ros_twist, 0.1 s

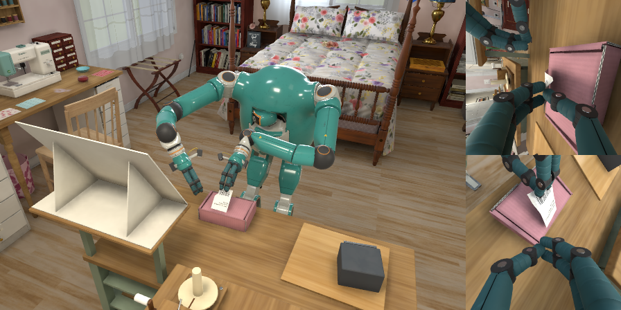R 649 -107 128, 10 53 -84, 67 59 45, 0, tips 0 -6 145, 12 3 146, -12 3 146. L 583 -24 115, 87 -5 -49, -49 -2 -87, 0, tips 0 8 145, 12 -5 146, -12 -5 146. Base. Camera 1514 394 884, -79 -33 -52, -39 92 1

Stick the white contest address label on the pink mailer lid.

right_twist: {linear: {x: -0.005, y: 0.128, z: -0.042}, angular: {x: 0.00, y: 0.00, z: 0.00}}
right_gripper: {position: 0.000}
right_thumb: {thumb_x: 0.000, thumb_y: 0.000, thumb_z: 0.000}
right_index: {index_x: 0.000, index_y: 0.000, index_z: 0.000}
right_middle: {middle_x: 0.000, middle_y: 0.000, middle_z: 0.000}
left_twist: {linear: {x: -0.008, y: -0.004, z: -0.032}, angular: {x: 0.00, y: 0.00, z: 0.00}}
left_gripper: {position: 0.000}
left_thumb: {thumb_x: 0.000, thumb_y: 0.000, thumb_z: 0.000}
left_index: {index_x: 0.000, index_y: 0.000, index_z: 0.000}
left_middle: {middle_x: 0.000, middle_y: 0.000, middle_z: 0.000}
cmd_vel: {linear: {x: 0.000, y: 0.000}, angular: {z: 0.00}}
